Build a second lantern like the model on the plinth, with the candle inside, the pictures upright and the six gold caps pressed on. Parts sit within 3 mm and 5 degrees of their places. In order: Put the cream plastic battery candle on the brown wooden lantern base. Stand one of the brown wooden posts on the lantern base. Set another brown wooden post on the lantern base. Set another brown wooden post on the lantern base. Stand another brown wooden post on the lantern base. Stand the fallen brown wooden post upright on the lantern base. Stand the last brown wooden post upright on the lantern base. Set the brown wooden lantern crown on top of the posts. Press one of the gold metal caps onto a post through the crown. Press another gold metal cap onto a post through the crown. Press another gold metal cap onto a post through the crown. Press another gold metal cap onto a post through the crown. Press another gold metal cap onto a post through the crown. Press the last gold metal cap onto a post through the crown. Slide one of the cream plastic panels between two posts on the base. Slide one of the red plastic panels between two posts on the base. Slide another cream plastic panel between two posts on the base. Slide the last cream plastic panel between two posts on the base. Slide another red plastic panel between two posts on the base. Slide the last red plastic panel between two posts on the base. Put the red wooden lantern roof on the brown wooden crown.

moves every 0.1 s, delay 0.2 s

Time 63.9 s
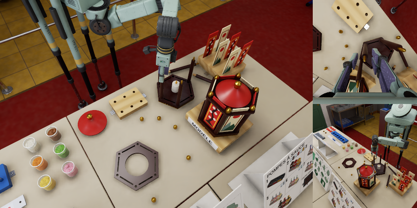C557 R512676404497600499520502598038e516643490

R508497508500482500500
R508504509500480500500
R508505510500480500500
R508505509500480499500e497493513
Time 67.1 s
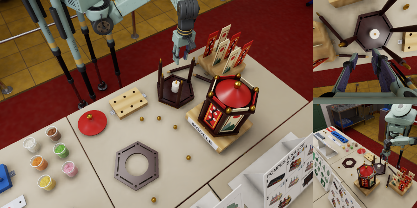C557 R534681434501600499410500456038e511639520

R504504511500481500500e499503508
R504505511500480500500e503511508
R504505511500480501500e501508508
R504505511500481501500e497501508
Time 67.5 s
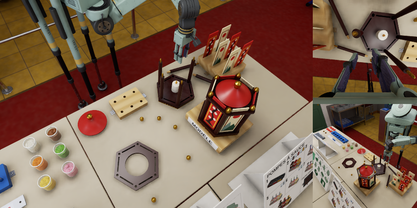C557 R536683438501600499426501433038e509638524

R503505511501480500500e495497508
R504505511501480500500
R504505511500480500500
R504504511500480500500e497501509
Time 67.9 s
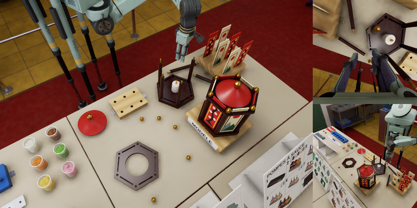C557 R538685443501600500448500415038e509640527

R504504512500480500500e501510509
R504505511500481500500e501510509
R504505511500481500500e498504508
R503504511500480500500
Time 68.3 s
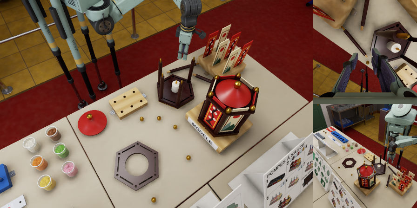C557 R539687448501600500475500403038e508641531

R503505511500480500500
R504505511500480500500
R504505511500480500500
R504507511500481501500
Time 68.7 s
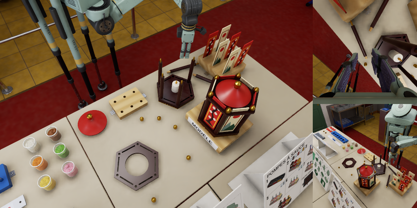C557 R541689452501600500503500400038e506641535

R504510510500482501500e499508509
R503517507500487500500e505519508
R501521504500493500500e506520506
R500515501
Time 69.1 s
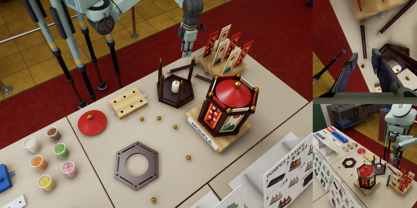C557 R543692457500600500531500405038e504642538

R500506500
hold
hold
R500508500
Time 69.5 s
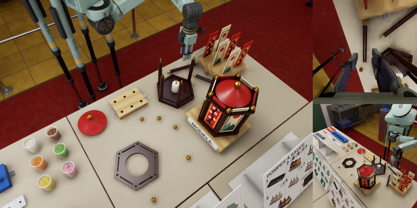C557 R543698458500600500537500407038e506647539

R500518500
R500529500
R500534500
R500531500
